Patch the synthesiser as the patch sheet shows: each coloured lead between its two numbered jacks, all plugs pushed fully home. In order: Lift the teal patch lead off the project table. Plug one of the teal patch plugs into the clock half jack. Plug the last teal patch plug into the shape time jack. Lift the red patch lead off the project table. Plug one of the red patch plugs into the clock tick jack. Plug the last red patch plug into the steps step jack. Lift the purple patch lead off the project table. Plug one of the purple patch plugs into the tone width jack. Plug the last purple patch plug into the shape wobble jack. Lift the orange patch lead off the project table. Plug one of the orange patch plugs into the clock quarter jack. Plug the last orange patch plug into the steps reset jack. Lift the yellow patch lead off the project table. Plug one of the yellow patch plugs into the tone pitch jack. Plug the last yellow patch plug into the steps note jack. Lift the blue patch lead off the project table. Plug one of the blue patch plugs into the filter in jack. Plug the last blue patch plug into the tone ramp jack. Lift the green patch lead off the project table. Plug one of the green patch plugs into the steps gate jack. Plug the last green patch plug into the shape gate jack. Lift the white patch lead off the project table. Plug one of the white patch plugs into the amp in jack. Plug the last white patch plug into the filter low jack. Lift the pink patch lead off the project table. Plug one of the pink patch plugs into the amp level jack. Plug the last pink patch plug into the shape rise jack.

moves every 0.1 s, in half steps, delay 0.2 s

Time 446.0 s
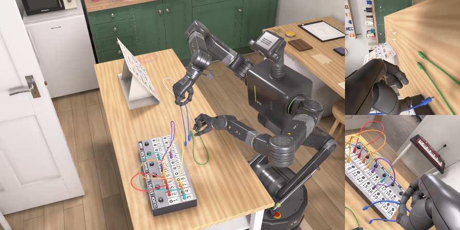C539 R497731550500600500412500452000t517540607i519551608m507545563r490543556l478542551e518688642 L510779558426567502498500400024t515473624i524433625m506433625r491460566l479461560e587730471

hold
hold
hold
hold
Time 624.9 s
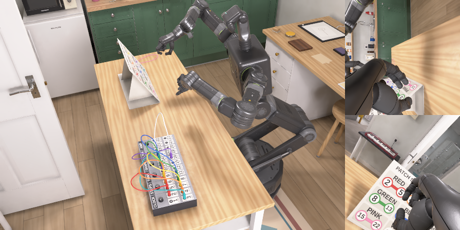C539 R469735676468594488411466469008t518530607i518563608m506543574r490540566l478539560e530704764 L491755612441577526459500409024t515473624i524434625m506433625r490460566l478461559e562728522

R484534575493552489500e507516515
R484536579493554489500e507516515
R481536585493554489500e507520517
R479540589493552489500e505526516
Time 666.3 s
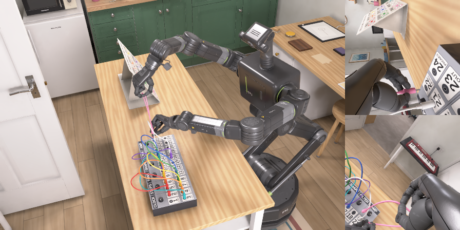C539 R453717552500600500412500452000t518540607i519552608m506545562r490543556l478542551e507697632 L457776556426565486523506403004t515464624i524445626m506445625r490458556l478459551e566734504

R503514499 L503508499
R503512499 L503508499
R504512502 L503510499501500498500
R504512502 L502512501
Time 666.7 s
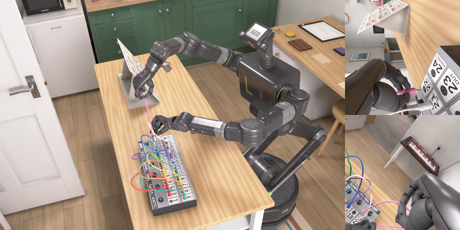C539 R453720552500600500412500452000t518540607i519552608m506545562r490543556l478542551e506698632 L457777556427567489523509403004t515464624i524445626m506445625r490458556l478459551e566736504

R504512502 L502512501
R502512501 L502510501
R502514501 L502510501
R504514502 L504512502
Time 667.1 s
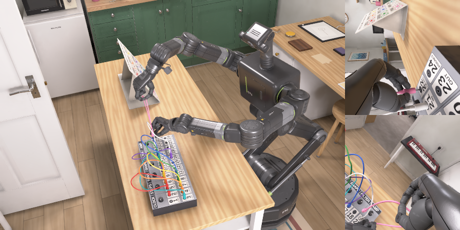C539 R453722552500600500412500452000t518540607i519552608m506545562r490543556l478542551e505698633 L457779556428568489523509403004t515464624i524445626m506445625r490458556l478459551e565738504

R504510502 L504514502
R502506501
hold
hold
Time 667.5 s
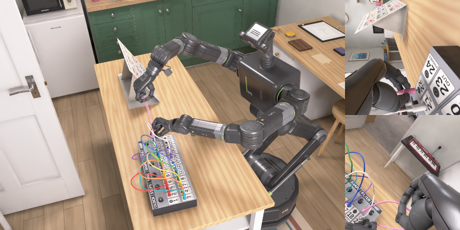C539 R453724552500600500412500452000t518540607i519552608m506545562r490543556l478542551e505699634 L457780556427568489523509403004t514464624i524445626m506444625r490458556l478459551e565739504

hold
hold
hold
L503504499t502488497i498506498m500505498r500499500
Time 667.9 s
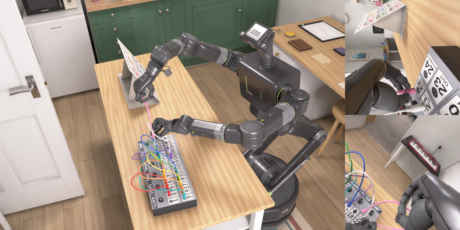C539 R453725552500600500412500452000t518540607i519552608m506545562r490543556l478542551e504699634 L457781556427568489523509403004t514464624i524445626m506444625r490458556l478459551e565739504

L503502499t501496499i499502499m500502499
Lt500501500i500499500m500499500r500501500
L502500501t500501500i500499500m500499500r500501500
L500496500496500491500t500502500i500498500m500498500
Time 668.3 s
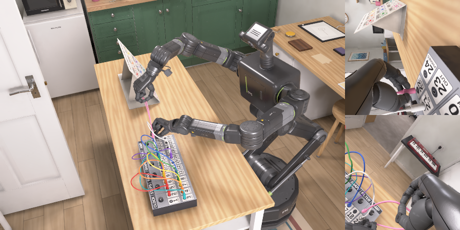C539 R453725552500600500412500452000t518540607i519552608m506545562r490543556l478542551e505699634 L457781556427568489523509403005t514464624i524444626m506444625r490457556l478459551e565739504

L497490501494500481500t500502500i500498500m500498500
L496486503494500474500t500504500i500497500m500496500
L496484503494500474500t500502500m500497500
L499490502495500484500i500497500r500500501l500501501
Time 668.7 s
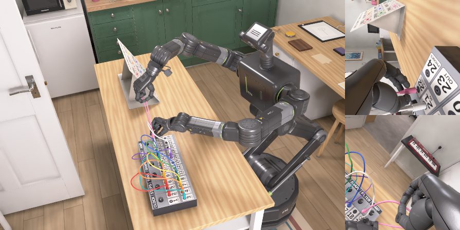C539 R453725552500600500412500452000t518540607i519552608m506545562r490543556l478542551e505699634 L457780555434574487524505403010t514467624i524442626m506442625r490458556l478459551e564737506

Lt501499500m500499500r500502503
Lr500501506l501502505
L503500499500500500500r500501504l501501504
Lr500500503
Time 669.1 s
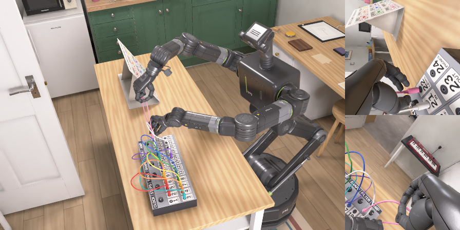C539 R453725552500600500412500452000t518540607i519552608m506545562r490543556l478542551e505699634 L457778556441580486524500403014t514468625i524439626m506439625r490459558l478459552e560734511

Lr500500502l500500504
hold
Lr500500502l500500504
Lr500500502l500500502
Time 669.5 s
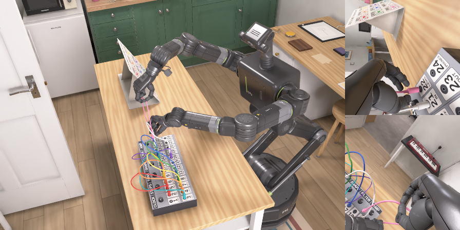C539 R453725552500600500412500452000t518540607i519552608m506545562r490543556l478542551e505699634 L457778556442580486524500403014t515468624i524438626m506439625r490460562l479461557e560734511

hold
Lr500500502
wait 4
L502502501t500496500i499506499m500504500
Lt500495500i499507499m500505500
L502502501t500495500
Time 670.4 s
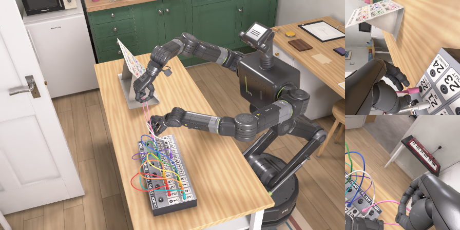C539 R453725552500600500412500452000t518540607i519552608m506545562r490543556l478542551e505699634 L457778556442580486524500403014t515468624i524438626m506439625r491460566l478461560e560734511

Lt500495500i500505500m500505500
Lt500500499i500499500m500505500
Lm500505500
Lt500500499m500505500
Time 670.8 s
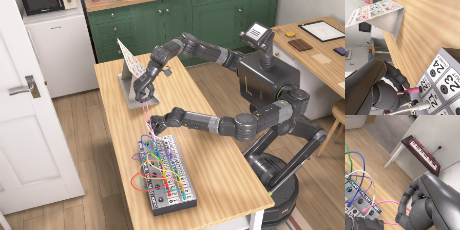C539 R453725552500600500412500452000t518540607i519552608m506545562r490543556l478542551e505699634 L457778556442580486524500403004t515464625i524444626m506445625r491460566l478461560e560735511

Lm500505500
L502502501i500501500m500501500
L503504499t501493498i499504499m500503498r500500499l501500499
L503506499t501490497i499506498m499504497r500500497l501500497
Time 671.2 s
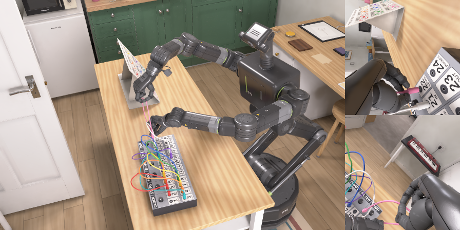C539 R453725552500600500412500452000t518540607i519552608m506545562r490543556l478542551e505699634 L456778556442580486524500403003t515464624i524442625m506450626r491460566l478461560e560735511

L504508497t501489497i499506498
L505512496t502488496i499507498m499505497r500500497
L505518496t502486495i499508497m500505497r500500497l501500498e500502500
L504522497t503485495i498509497m500506497l501500498
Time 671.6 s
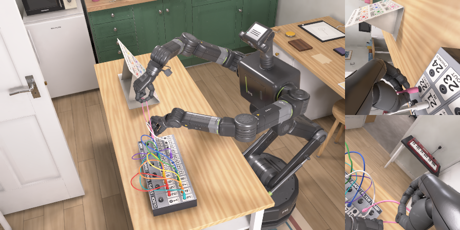C539 R453725552500600500412500452000t518540607i519552608m506545562r490543556l478542551e505699634 L457779555441580486524500403000t514462624i524444625m506451624r491460563l479461557e560735511

L503526499t504483493i498510496m500507496r499500497l500500498
L503530499t504481493i497511496r499500497l500500498
L502534496m499507496l500500498
L502532496r500499498l500499498
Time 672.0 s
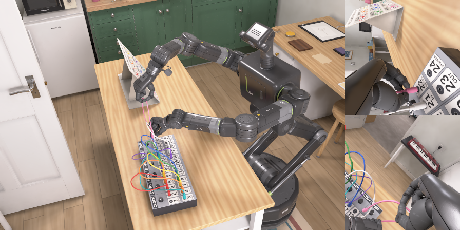C539 R453725552500600500412500452000t518540607i519552608m506545562r490543556l478542551e505699634 L457780555441579486524501403000t513461623i524444625m507452624r490460560l479461555e560735511

L502532496r500499498l500499498
hold
hold
Lr500498499l500499499
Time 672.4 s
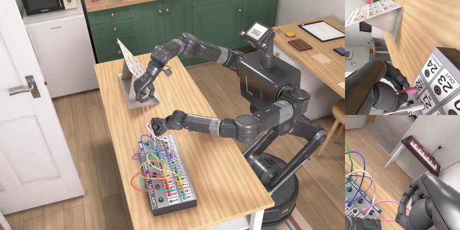C539 R453725552500600500412500452000t518540607i519552608m506545562r490543556l478542551e504699634 L457781555440579486524501403000t511461623i523444625m507453623r490459557l478459552e560737511

hold
L504526497
L505514496t506488496i499506498m499501499r500501502l500501501
L505502496t505501500i500497500m500490501r500501503l501502503
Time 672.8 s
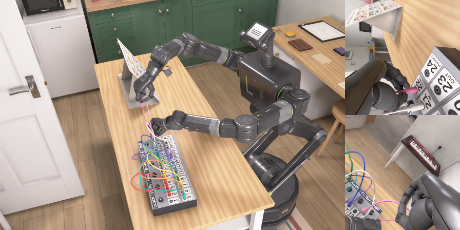C539 R453725552500600500412500452000t518540607i519552608m506545562r490543556l478542551e504700634 L457782555440579486524501403000t510461623i523444625m507453623r490458556l478459551e560737511

L504500497t504511501i500491500m500484501r500502508l501502507
L504500500t505514502i500491500m500483502r500501505
L508492502t504513501i500492499m499487501
L514480503t501505501i500497500m499495501r500500502l500500502
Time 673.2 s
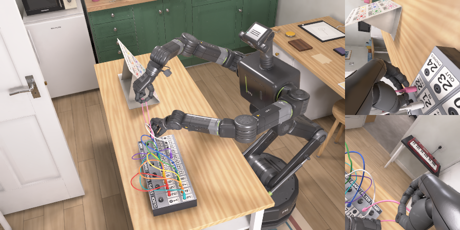C539 R453725552500600500412500452000t518540607i519552608m506545562r490543556l478542551e504700634 L457782555442580486524500403011t514466624i523438625m507441624r490460561l479461556e560736511

L523466503l500500502
R504502500 L534454505t499500500r500500502e519458481
R508502498 L552448505t499499500i500501500r500500502e531444471
R515500497 L568450505
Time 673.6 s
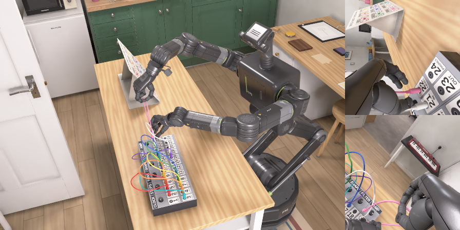C539 R453724552500600500412500452000t518540607i519552608m506545562r490543556l478542551e505699634 L460776556441580486524500403026t516474625i524433625m506433626r490460564l479461559e562733509

R525500495 L586466501499502502500
R532500492 L595488496498502504500
R534500491e508488498 L599502494498500504500e566460454
R534498491e510486498 L601502493500500504500e569458460
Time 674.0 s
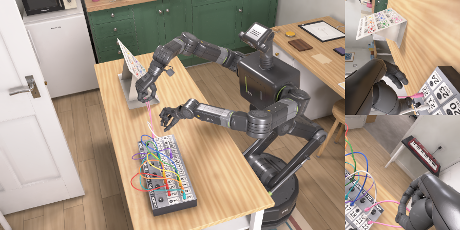C539 R456724551500600500412499452000t518540607i519552608m506545562r490543556l478542551e505699635 L475767556440579485523500403024t515473625i524434625m506434626r490460566l479461560e571722501

R536498492 L600502495500500504500e570464463
R536500492 L599502494498500504500e570468467
R535500494 L598504496498500504500e568476471
R532500495 L598504496498500504500e571486470
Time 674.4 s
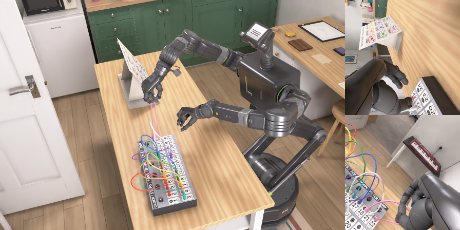C539 R463724549499600500412499452000t518540607i519552608m506545562r490543556l478542551e506696636 L495767555437576485524500403024t515473625i524434625m506434626r490460566l479461560e586713492

R533502493 L598504496498500504500e574496467
R535504494 L596504490498500504500e579504467
R545506497 L587510477498500504500
R553512499 L576522459497500505500
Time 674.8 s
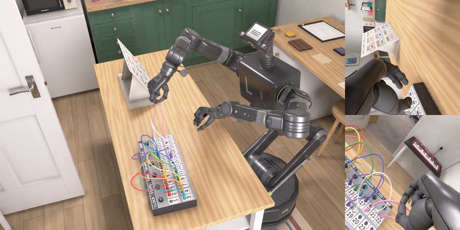C539 R470724548499600500412499452000t518540607i519552608m506545562r490543556l478542551e507694636 L515767554435574484524499403024t515473625i524434625m506434626r490460566l479461560e601710486

R561520501 L553532440498500508500
R564530503501500498500 L533540427498500508500
R563536504 L519540426497500505500
R560540503e506492506 L514536435498500504500e560540489
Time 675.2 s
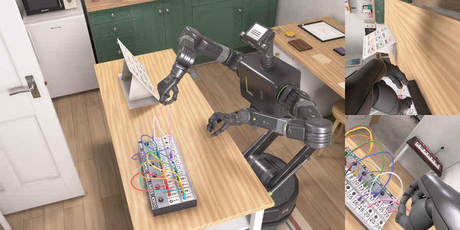C539 R483727547499600500412499452000t518540607i519552608m506545562r490543556l478542551e508693638 L530773542430570483524499403024t515473625i524434625m506434626r490460566l479461560e625719478

R555542502 L510524456498500504500
R550544500 L507516474
R548546496 L501510485
R543548491 L500508487
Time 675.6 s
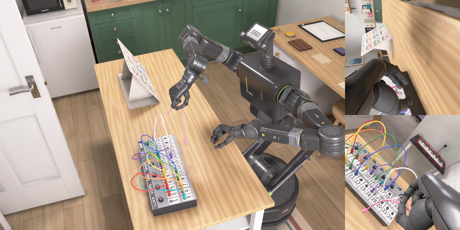C539 R494735548500600500412500452000t518540607i519552608m506545562r490543556l478542551e509692639 L532778532429568482523499403024t515473625i524434625m506434626r490460566l479461560e634725477

R537544481 L497506489
R529538470 L494506490
R521532461e510504456 L488504493
R510524456 L484502496
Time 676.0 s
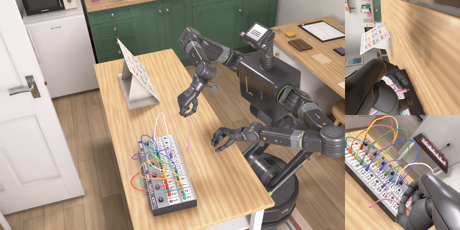C539 R502744544500600500412500452000t518540607i519552608m506545562r490543556l478542551e509693636 L532779529429568482523499403024t515473625i524434625m506434626r490460566l479461560e636727477

R502518454498500499500 L480502499
R495518459 L474502497
R487514468 L465500497
R483512477 L459500496
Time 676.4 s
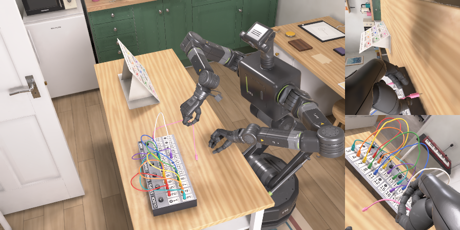C539 R504749535501600500412501452000t518540607i519552608m506545562r490543556l478542551e511695626 L528779527429568482523499403024t515473625i524434625m506434626r490460566l479461560e633726477

R486512488 L473502499
R493514496 L491502500
R499516502
R503516504 L503500504500500500500
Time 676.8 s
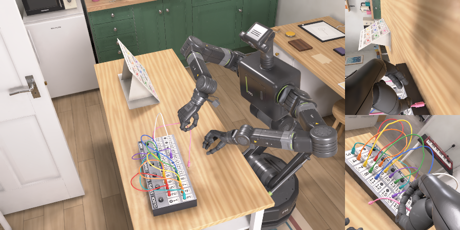C539 R501751530501600500412501452000t518540607i519552608m506545562r490543556l478542551e511698621 L522779526429568482523499403024t515473625i524434625m506434626r490460566l479461560e626726477

R500514504
R500510504
hold
R501502503 L501502503
